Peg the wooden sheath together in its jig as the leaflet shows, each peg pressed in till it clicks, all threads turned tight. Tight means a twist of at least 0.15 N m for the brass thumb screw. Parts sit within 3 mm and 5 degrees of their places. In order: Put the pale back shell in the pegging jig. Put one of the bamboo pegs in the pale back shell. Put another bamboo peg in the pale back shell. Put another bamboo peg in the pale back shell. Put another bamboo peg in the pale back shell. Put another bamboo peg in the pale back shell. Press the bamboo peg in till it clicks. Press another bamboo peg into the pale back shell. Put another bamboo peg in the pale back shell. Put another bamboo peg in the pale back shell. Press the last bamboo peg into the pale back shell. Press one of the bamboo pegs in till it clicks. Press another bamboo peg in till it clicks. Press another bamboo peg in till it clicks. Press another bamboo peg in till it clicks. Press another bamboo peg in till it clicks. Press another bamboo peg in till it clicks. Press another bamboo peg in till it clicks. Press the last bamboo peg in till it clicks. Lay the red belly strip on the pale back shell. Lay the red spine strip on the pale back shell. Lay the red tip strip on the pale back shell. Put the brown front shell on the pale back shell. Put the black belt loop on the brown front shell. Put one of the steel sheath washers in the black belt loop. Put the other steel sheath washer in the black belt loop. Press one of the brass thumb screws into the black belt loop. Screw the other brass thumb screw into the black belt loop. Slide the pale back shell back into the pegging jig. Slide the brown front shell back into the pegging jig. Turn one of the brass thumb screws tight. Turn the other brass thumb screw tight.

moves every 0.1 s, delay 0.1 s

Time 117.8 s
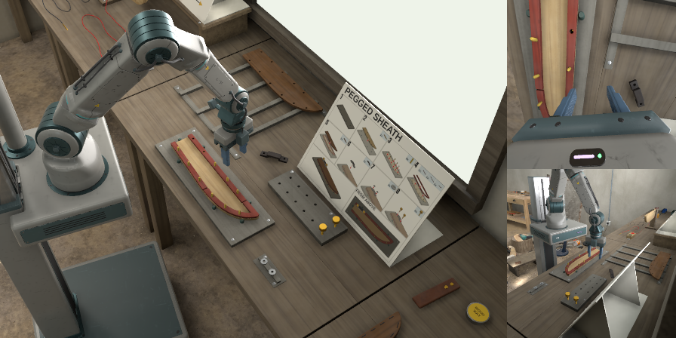C549 R477835554500600499569501572065e438704519

R508501558501505500507
R508500558500504500500
R508500558500504500508
R509500558500505499500
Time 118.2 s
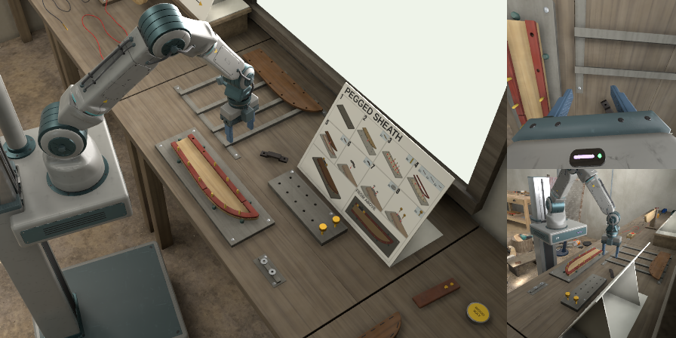C549 R480835578499600499574501567080e441709533

R509500557501505499507
R508500558501505500500
R508500558500505500507
R509500558500505499500
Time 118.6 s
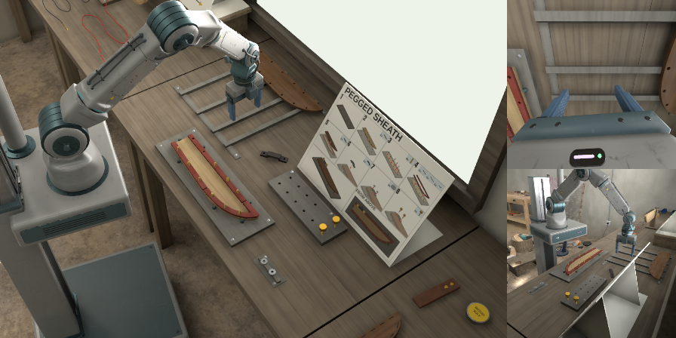C549 R483835602499600500579501562094e444717547

R509500557500504499508
R508500556501504500500
R508501554501504500500
R506502543501504500500
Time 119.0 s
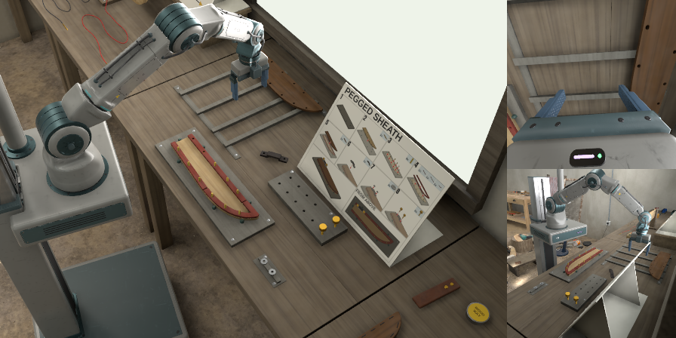C549 R487835626500600500582500557102e444729563

R504504528
R502503513500501499500
R501501504500500499503
hold
